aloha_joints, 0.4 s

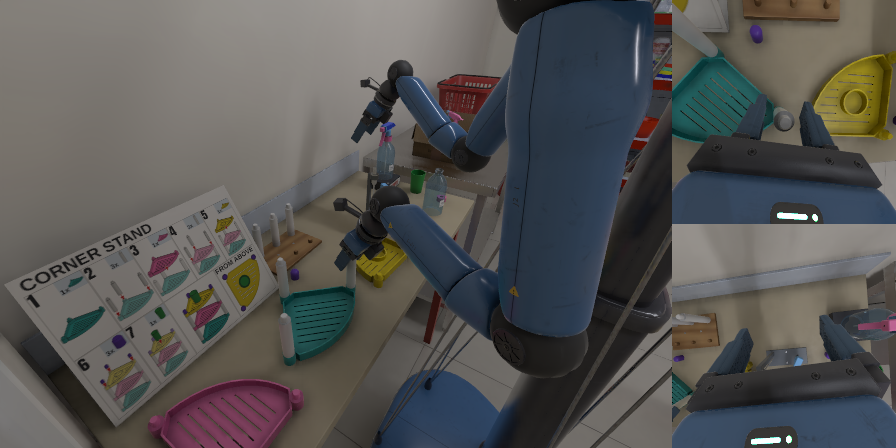R joints 19 16 111 11 -98 162, 582 -347 1125, 50 3 -86, 5 -100 0, 94. L joints -32 -21 120 -9 -71 -159, 374 76 959, 47 -11 -88, -21 -98 1, 48. Torso joints 831. Base. Camera 55 606 1460, 47 -70 -54, -83 -56 0
[-0.551, -0.373, 2.093, -0.164, -1.246, -2.782, 0.51, 0.339, 0.283, 1.932, 0.196, -1.718, 2.830, 1.00, 0.831, 0.000, 0.000, 0.000]

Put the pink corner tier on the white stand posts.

[-0.511, -0.346, 2.269, -0.178, -1.470, -2.369, 0.38, 0.338, 0.282, 1.932, 0.195, -1.718, 2.830, 1.00, 0.831, 0.000, 0.000, 0.000]
